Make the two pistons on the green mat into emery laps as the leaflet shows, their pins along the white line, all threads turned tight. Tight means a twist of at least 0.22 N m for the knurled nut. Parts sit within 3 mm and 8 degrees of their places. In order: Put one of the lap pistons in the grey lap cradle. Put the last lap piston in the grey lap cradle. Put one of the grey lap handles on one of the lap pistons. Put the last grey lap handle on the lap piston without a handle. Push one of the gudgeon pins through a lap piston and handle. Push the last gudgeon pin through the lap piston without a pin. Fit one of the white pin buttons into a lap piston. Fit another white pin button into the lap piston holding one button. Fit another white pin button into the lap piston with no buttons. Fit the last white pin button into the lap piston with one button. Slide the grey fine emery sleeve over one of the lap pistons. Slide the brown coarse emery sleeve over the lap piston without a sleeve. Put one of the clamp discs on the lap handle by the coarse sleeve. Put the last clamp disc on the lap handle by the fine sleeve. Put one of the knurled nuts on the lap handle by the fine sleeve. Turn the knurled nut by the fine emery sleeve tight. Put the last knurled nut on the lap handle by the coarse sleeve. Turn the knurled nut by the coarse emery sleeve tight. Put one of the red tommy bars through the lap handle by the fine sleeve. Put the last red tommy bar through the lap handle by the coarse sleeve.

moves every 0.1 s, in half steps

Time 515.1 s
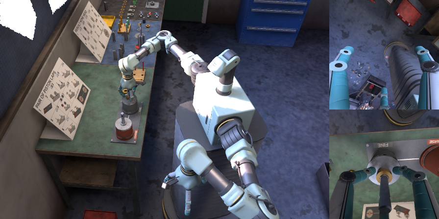C548 R453819568498600499445498416045t500470647i527515647m474515646e505752616 L526753379500600500413500549142t500582647i571459647m429459647e579723344

R502498498502434500500
hold
hold
hold
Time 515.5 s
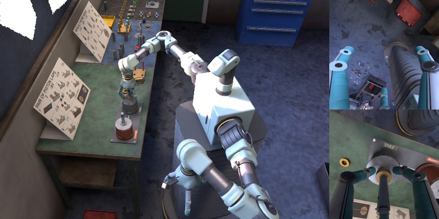C548 R453819568499600499471499404045t500470647i527515647m474515646e505752616 L525753379500600500413500549142t500582647i571459647m429459647e579723344

hold
hold
Rt500505500i495497499m504498500
R502500500
Rt500505500i495497500m504498500
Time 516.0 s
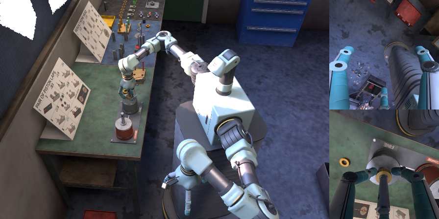C548 R453819568499600499472499404038t500473647i524514647m476514646e505752616 L526753379500600500413500549142t500582647i571459647m429459647e579723344

Rt500505500i496498500m504498500
Rt500500499i496498500m500499500
R502498500498506500500t500499500i498499500m499500500
R502498500498542500500t500506498i494496497m506496497
R502498500498582500500t500512497i489494495m513493495
